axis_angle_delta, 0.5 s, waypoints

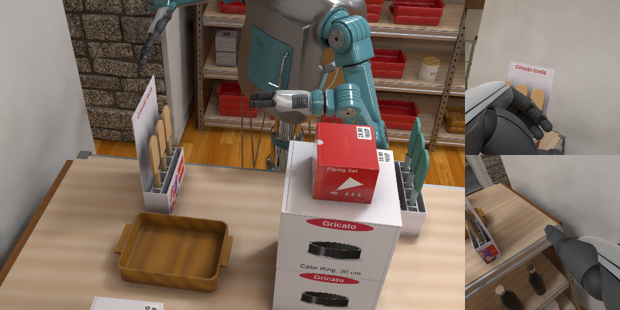R 425 -74 1325, -13 74 -66, 95 -10 -30, 28, tips 56 104 74, 27 140 101, 4 154 102. L 380 267 1321, 22 -88 -43, -93 -6 -36, 24, tips 15 -28 124, 21 -67 125, 4 -67 125. Camera 1095 1087 2041, -47 -61 -64, -80 61 0

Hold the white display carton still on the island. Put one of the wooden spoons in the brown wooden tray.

right position: 0.1 0.4 -0.2; rotation: -0.79 -0.54 0.30 1.7; gripper: 2.8; thumb: 0.0 0.0 0.0; index: 0.0 0.2 -0.3; middle: 0.0 0.0 0.0
left position: 1.4 -2.0 0.8; rotation: 0.47 -0.70 -0.54 25.9; gripper: 2.7; thumb: 0.0 0.1 0.0; index: 0.0 -0.1 0.0; middle: 0.0 -0.1 0.0
